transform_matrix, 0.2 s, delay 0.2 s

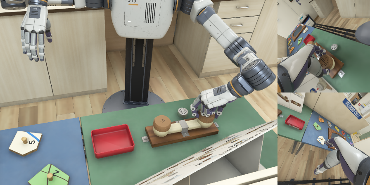R 486 -332 224, 0 0 -100, 100 0 0, 96, tips 15 -12 123, 21 106 124, 4 106 125, -13 107 122, -28 104 102. L 618 234 76, 0 0 -100, 9 100 0, 49, tips 14 -14 124, 24 -78 125, 6 -78 125, -9 -40 61, -21 -39 55. Camera 1240 -24 701, -75 2 -66, -1 100 5
right matrix: 0.000 1.000 0.000 0.486 1.000 0.000 0.000 -0.332 0.000 0.000 -1.000 0.224; gripper: 0.096; thumb: 0.015 -0.012 0.123; index: 0.021 0.106 0.124; middle: 0.004 0.106 0.125; ring: -0.013 0.107 0.122; little: -0.028 0.104 0.102
left matrix: -0.996 0.092 -0.002 0.618 0.092 0.996 0.003 0.234 0.003 0.003 -1.000 0.076; gripper: 0.049; thumb: 0.014 -0.014 0.124; index: 0.024 -0.078 0.125; middle: 0.006 -0.078 0.125; ring: -0.009 -0.040 0.061; little: -0.021 -0.039 0.055

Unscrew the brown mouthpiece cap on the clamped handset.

left matrix: -0.882 -0.472 -0.006 0.619 -0.472 0.882 0.003 0.234 0.004 0.006 -1.000 0.076; gripper: 0.034; thumb: 0.019 -0.056 0.110; index: 0.022 -0.056 0.120; middle: 0.005 -0.056 0.118; ring: -0.010 -0.041 0.057; little: -0.021 -0.040 0.052
